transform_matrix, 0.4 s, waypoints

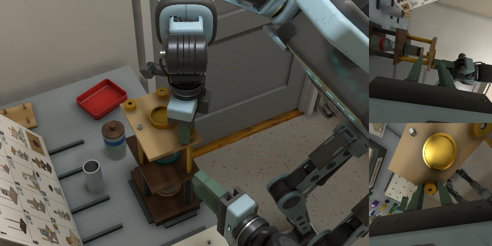R 511 -42 295, 0 0 -100, -66 -75 1, 32. L 536 71 265, 24 -97 0, -1 0 100, 36. Camera 793 544 1066, -28 -59 -75, -90 43 -1
right matrix: 0.753 -0.658 -0.004 0.511 -0.658 -0.753 -0.003 -0.042 -0.001 0.005 -1.000 0.295; gripper: 0.032
left matrix: 0.971 -0.007 0.240 0.536 0.240 -0.005 -0.971 0.071 0.008 1.000 -0.003 0.265; gripper: 0.036

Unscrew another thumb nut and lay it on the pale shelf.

right matrix: 0.426 -0.905 0.000 0.511 -0.905 -0.426 -0.004 -0.042 0.004 0.002 -1.000 0.294; gripper: 0.017
left matrix: 0.971 -0.003 0.240 0.536 0.240 -0.009 -0.971 0.071 0.005 1.000 -0.008 0.265
